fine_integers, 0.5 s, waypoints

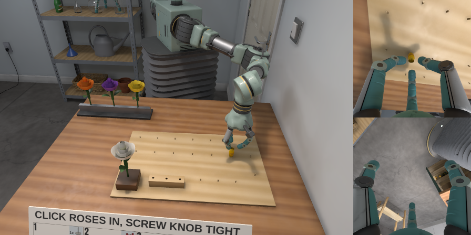R 348 -399 343, 0 0 -100, 0 100 0, 142, tips 0 -82 147, 71 41 147, -71 41 147. L 71 753 76, 6 0 -100, 94 34 5, 30, tips 0 23 146, 20 -12 146, -20 -12 146. Base. Camera 492 1307 672, -28 -76 -58, -94 34 0
34809,-39899,34344,-4,-31403,-22,14210,0,-8181,14668,7069,4080,14675,-7070,4080,14674,7066,75266,7572,17779,25316,459,3009,0,2292,14631,2033,-1152,14614,-1960,-1176,14623,0,0,0

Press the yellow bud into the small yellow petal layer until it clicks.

34821,-39869,34348,-2,-31415,-29,14210,0,-8180,14669,7068,4079,14675,-7068,4079,14675,7002,75346,5290,17781,25313,483,2984,0,2285,14632,2078,-1161,14614,-1948,-1178,14628,1,0,-1
